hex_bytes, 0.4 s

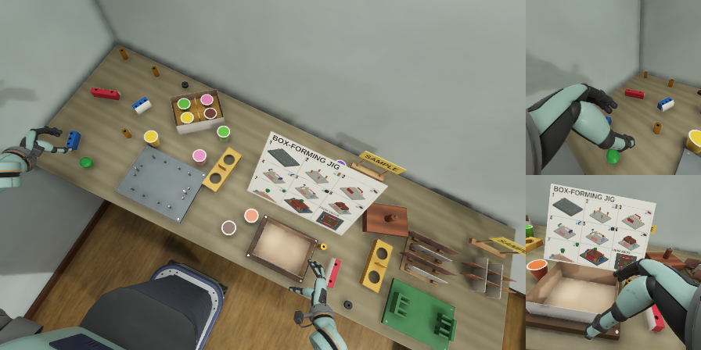R 211 832 -53, -44 82 37, 64 0 76, 81, tips 13 -10 103, 18 89 104, 3 90 105. L -497 740 320, 45 81 38, 65 0 -76, 52, tips 13 -7 105, 18 -71 106, 3 -71 105. Base. Camera 964, 10 95 30, 99 -11 0

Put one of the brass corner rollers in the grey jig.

80080080080080080000080080080080080080080080080081D6F7C568008407EA8387FF7EB80080082A7F980081E800800800800
